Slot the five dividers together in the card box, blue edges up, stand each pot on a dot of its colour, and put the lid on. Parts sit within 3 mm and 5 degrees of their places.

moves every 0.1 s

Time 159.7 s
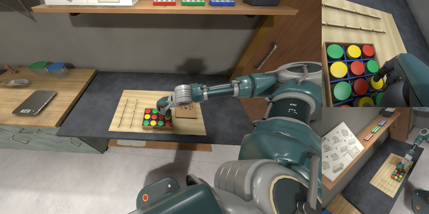C552 R503627340506600493429509570027t515518624i515576625m507544573r490540564l478539558e594549310 E479552

R518514498496500495500r500500502
R509514498498500497500m500500501
R502506499499500499500
hold
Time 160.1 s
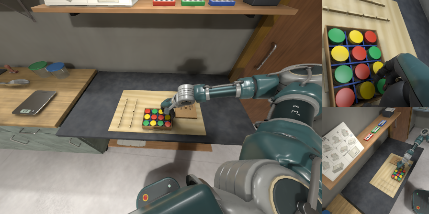C552 R507631340510599489430515570027t515518624i515576626m506544574r491540566l479539559e594550308 E479552

hold
R499503498
R499507498
R499509498
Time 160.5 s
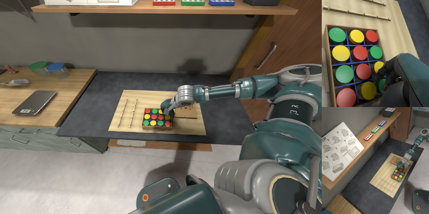C552 R507633340510599489430515570027t515518624i515576626m506544574r491540566l479539559e594551309 E479552

R499508499
R500505498
R501501497
R501499496
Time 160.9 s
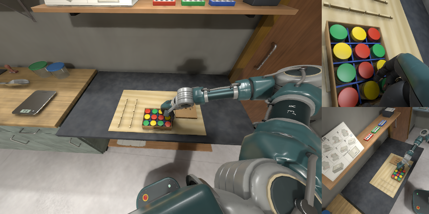C552 R508635339510599489430515570027t515518624i515576626m506544574r491540566l479539559e594551309 E479552

R501499497
R500497498
R500494499
R500487499
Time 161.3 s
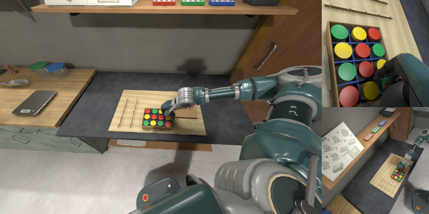C552 R508634339510599489430515570027t515518624i515576626m506544574r491540566l479539559e595551308 E479552

R500482499
R500486498
R499494498
hold
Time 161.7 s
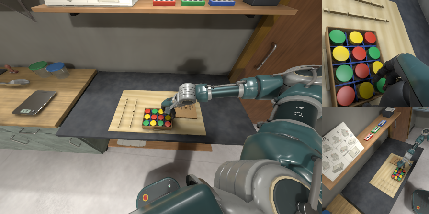C552 R508629339510599489430515570027t515518624i515576626m506544574r491540566l479539559e596550307 E479552

hold
hold
hold
R509500507501494501500t500505500i500495500
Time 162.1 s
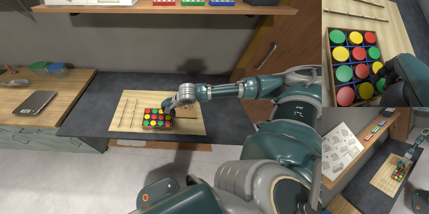C552 R508629339510599489429515569027t515518624i515576626m506544574r491540566l479539559e596550307 E479552

R519500516502488502500
R528500522502483503500t500501500i500498500
R530500524502481504500t500504499i500496499m500500499r499500499l500500499
R530500525502480504500t500501500i500498500m500500501r499500500l500500501
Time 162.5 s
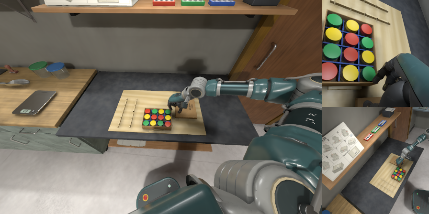C552 R520629349507600495414509551019t515523624i516571625m506544574r490540565l479539559e602551300 E479552

R529500525502480504500t500502500i500497500m500500499l500500499
R529500525502480504500t500502500i500497500m500500498r500501498l500500498
R529500525502480504500t499500500i499500500m500500501r500500501l500500501
R525502521502480504500m500500501r500500501l500500501
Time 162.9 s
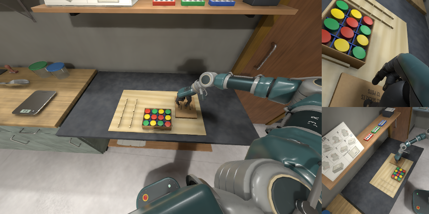C552 R532630361503600499403503525017t515524624i515569625m506543574r490540565l478539559e603553298 E479552

R520504517501481504500t500499500
R517510514501485503500
R514514512501490503500
R508511506
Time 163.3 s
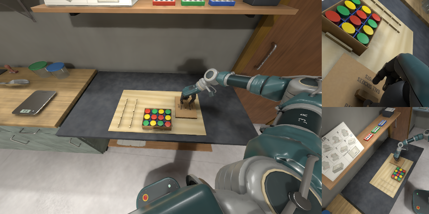C552 R539634367498600501400498507018t515523624i515570625m506543574r490540566l478539560e600555302 E479552

R502504501
hold
hold
R500498500501500499500
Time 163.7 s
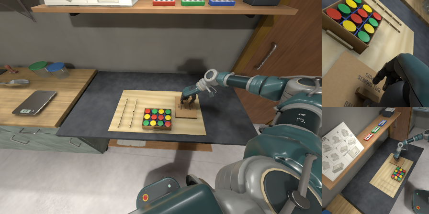C552 R539635367498600501400498507018t515523624i515570625m506543574r490540566l478539560e600555302 E479552

R501497502
hold
hold
hold
R499506499t500504500i500495500
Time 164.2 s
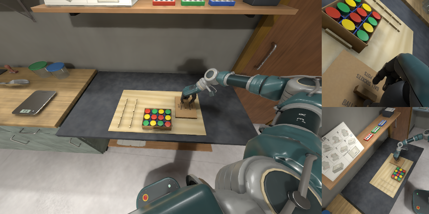C552 R540634368499600501400499507018t515523624i515570625m506543574r490540566l478539560e600555302 E479552

R499512499500500499500
R500514499t500504500i500494500
R499512498t500503500i501494500
R499507498t500503500i501494500
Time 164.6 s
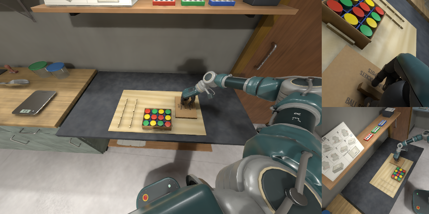C552 R540639368500600501400499507012t515527624i515565626m506543574r490540566l478539560e599557304 E479552

Rt500503500i501494500
Rt500503500i500494500
Rt500503500i500494500
Rt500504501i501494500
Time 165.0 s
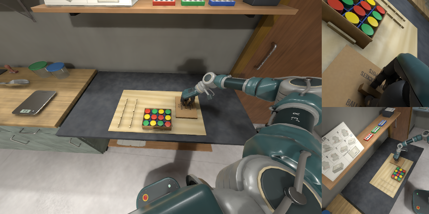C552 R539640368500600501400500507005t515530624i516558626m506543574r490540566l478539560e598557304 E479552

Rt499500500i501498499
Rt500504499i501494498m500500499r500500499l501500499
R500498499t501509497i501491496m500500497r500500497l501500497
R500485499
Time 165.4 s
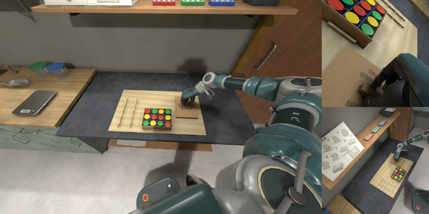C552 R540640368500600501400500507003t515531624i516555626m506543573r490540565l479539558e598557304 E479552

R499471498t501510497i502491497m500500497r500500497l501500497
R494461495m500500497r500500497l501500498
R490460493500501500500i501491497m500500497l501500498
R488471493500508500500t501508498i501490497m500500497r500500497l500500498
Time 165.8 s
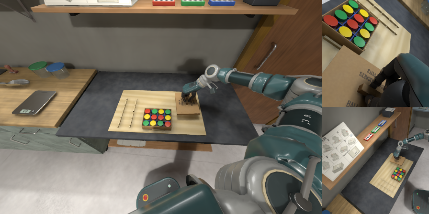C552 R538627367499600502400499507002t515532624i517556626m506544569r490540561l479539555e601554300 E479552

R489484494500515500500
R489493493500519500500m500500497r500501497l500500498
R488495493500520500500
R486496492499521500500m500500497r500501498l500501498
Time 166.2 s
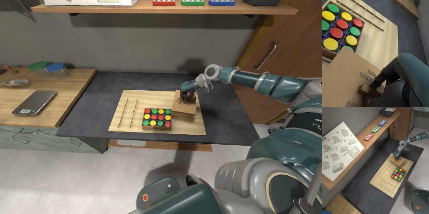C552 R533622364500600501405499531003t515532624i517555626m506544566r490540558l479539553e605553296 E479552

R485497492499521500500
R484498491500520500500
R484499490500520500500m500501498r500501499l500501499
R483499490500521500500
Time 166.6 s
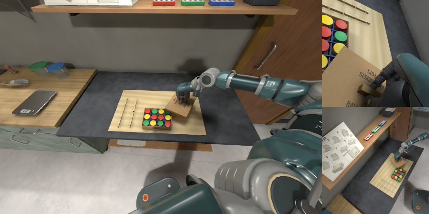C552 R527622361499600500418500557003t515532624i517555626m506544564r490541557l478540552e606553294 E479552

R483499491500521500500
R483499490500521500500r499501499l500501500
R482499490500521500500
R481499490500521501500
